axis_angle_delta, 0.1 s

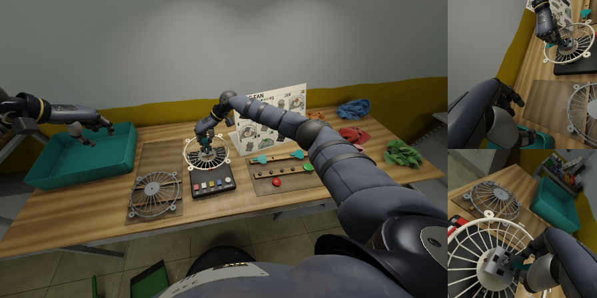R 584 -28 141, -6 3 -100, 0 100 3, 1, tips 16 35 124, 17 58 125, 7 45 63, -10 43 56, -22 42 51. L 530 298 305, 6 6 -100, -68 73 0, 26, tips 15 -19 124, 15 -76 125, 6 -44 74, -10 -40 66, -21 -39 60. Camera 125 -16 648, 62 -13 -77, -21 -98 0

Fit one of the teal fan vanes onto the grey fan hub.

right position: 0.0 0.0 -0.3; gripper: 0.0; thumb: 0.4 2.6 -1.2; index: 0.4 -2.7 -1.3; middle: 0.0 0.0 0.0; ring: 0.0 -0.1 0.0; little: 0.0 0.0 0.0
left position: 0.0 0.0 0.0; gripper: 2.6; thumb: 0.0 0.0 0.0; index: 0.0 0.0 0.0; middle: 0.0 0.0 0.0; ring: 0.0 0.0 0.0; little: 0.0 0.0 0.0
